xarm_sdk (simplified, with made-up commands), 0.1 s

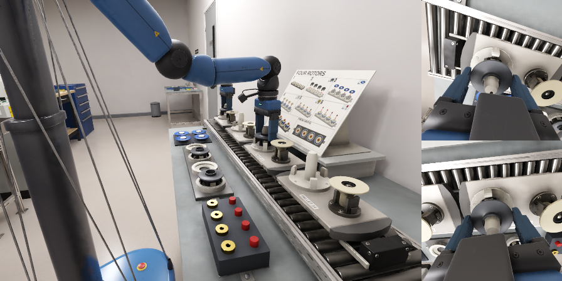R 613 -66 91, 0 0 -100, 10 -99 0, 77. L 610 458 95, 0 0 -100, 10 -99 0, 77. Base. Camera 282 -776 322, 17 93 -31, 98 -19 -3
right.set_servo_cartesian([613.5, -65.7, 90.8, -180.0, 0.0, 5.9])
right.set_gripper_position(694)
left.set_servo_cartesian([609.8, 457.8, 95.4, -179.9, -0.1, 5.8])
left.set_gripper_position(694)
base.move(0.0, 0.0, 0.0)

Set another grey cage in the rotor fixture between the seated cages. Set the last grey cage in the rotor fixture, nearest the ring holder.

right.set_servo_cartesian([613.8, -65.6, 116.4, -180.0, 0.1, 5.9])
right.set_gripper_position(586)
left.set_servo_cartesian([610.2, 457.9, 128.9, -179.9, 0.0, 5.8])
left.set_gripper_position(586)
base.move(0.1, 0.1, 0.0)
